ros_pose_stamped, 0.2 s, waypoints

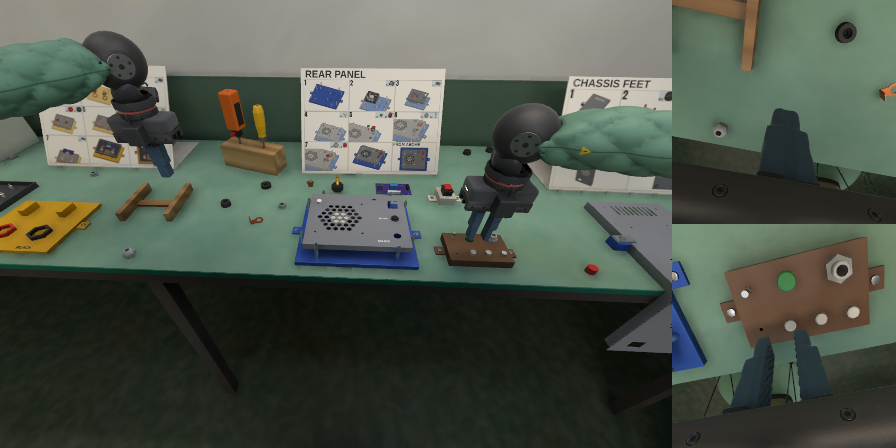R 572 -261 78, 0 1 -100, 0 -100 -1, 19. L 659 401 150, 0 0 -100, 0 -100 0, 0. Base. Head 3 41. Camera 143 4 468, 75 4 -66, 5 -100 0
right_pose: {position: {x: 0.5718, y: -0.2609, z: 0.0779}, orientation: {x: -1.000, y: 0.000, z: -0.002, w: 0.003}}
right_gripper: {position: 0.0193}
left_pose: {position: {x: 0.6586, y: 0.4012, z: 0.1502}, orientation: {x: 1.000, y: 0.002, z: 0.000, w: 0.001}}
left_gripper: {position: 0.0000}
base: {forward: 0.0000, left: 0.0000, turn_left: 0.000}
head: {pan: 0.052, tilt: 0.716}

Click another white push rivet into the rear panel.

right_pose: {position: {x: 0.5696, y: -0.2671, z: 0.0356}, orientation: {x: -1.000, y: 0.000, z: -0.001, w: 0.004}}
right_gripper: {position: 0.0203}
left_pose: {position: {x: 0.6588, y: 0.4013, z: 0.1497}, orientation: {x: 1.000, y: 0.002, z: 0.000, w: 0.001}}
left_gripper: {position: 0.0002}
base: {forward: 0.0001, left: 0.0001, turn_left: 0.000}
head: {pan: 0.054, tilt: 0.716}
